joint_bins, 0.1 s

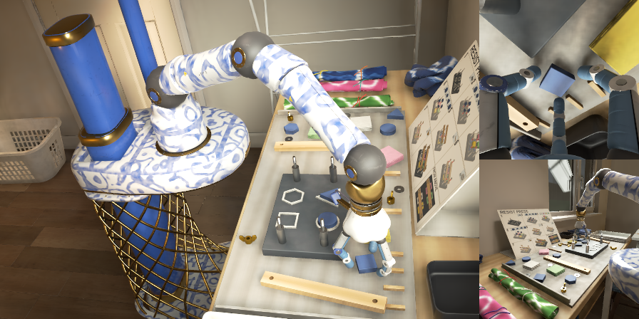R joints 22 61 -20 63 20 59 -58, 567 -326 27, 0 -1 -100, 96 26 -1, 57, tips 0 -36 147, 32 18 146, -32 18 147. Torso joints 521. Base. Camera 604 -1027 830, -29 76 -58, 96 23 -18

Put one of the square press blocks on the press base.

128 128 128 128 128 128 128 89 128 132 128 125 126 128 131 126 128 128 128 128 128
